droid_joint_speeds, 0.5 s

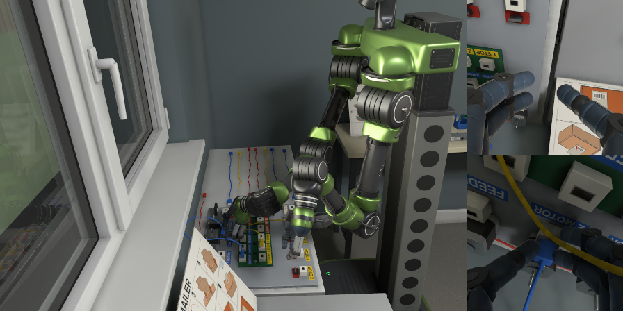R joints -55 43 49 117 99 122, 584 222 44, 53 -6 -85, -37 88 -29, 14, tips 0 -14 145, 12 23 147, -12 13 144. L joints 36 5 140 158 110 46, 383 457 155, 29 -6 -96, -2 100 -7, 22, tips 0 20 145, 12 -19 146, -12 -19 147. Torso joints 491. Base. Camera 454 1320 877, 7 -90 -44, -100 -3 -8

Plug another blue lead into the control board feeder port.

[-0.04, -0.04, 0.24, -0.04, 0.12, -0.16, 0.74, 0.000, -0.056, 0.017, 0.000, 0.000, 0.000, 0.000, 0.068, 0.028, 0.00, 0.00, 0.00, 0.00, 0.00, 0.00, 0.77, 0.000, 0.008, 0.000, 0.000, -0.007, 0.000, 0.000, -0.009, 0.001, 0.000, 0.000, 0.000, 0.000]
